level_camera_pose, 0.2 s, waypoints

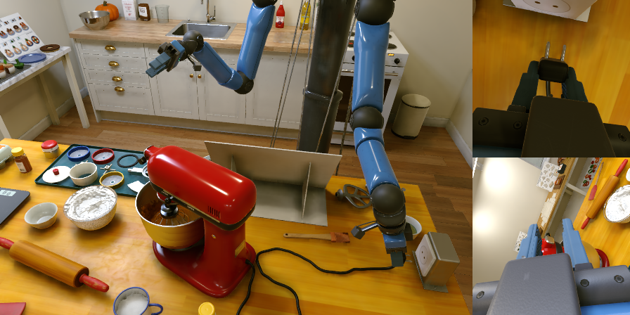R -266 405 1017, -50 14 -85, -47 79 40, 30. L 455 771 573, 35 94 -6, -17 0 -98, 33. Base. Camera 837, 0 60 80, 100 -1 0
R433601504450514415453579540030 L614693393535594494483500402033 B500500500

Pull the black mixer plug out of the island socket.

R434601504450514415453578540030 L609694388534594494482500402000
